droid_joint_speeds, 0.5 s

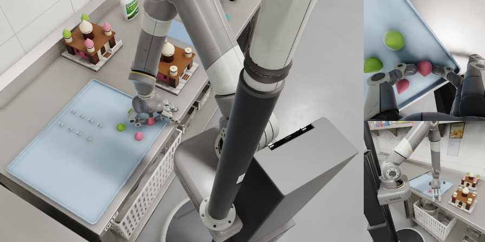R joints -7 38 12 130 -37 18 148, 432 123 8, 0 -1 -100, -23 -97 1, 31, tips 0 -28 158, 30 112 168, 0 26 159, -30 108 170. Torso joints 890. Base. Camera -227 360 1031, 49 -28 -83, -49 -87 1

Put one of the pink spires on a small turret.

[0.28, -0.25, 0.28, 0.04, 0.05, 0.29, -0.26, 0.89, 0.000, 0.000, 0.000, 0.000, 0.000, 0.000, 0.000, 0.000, 0.000, 0.000, 0.000, 0.000, 0.001, 0.000, 0.000, 0.000]
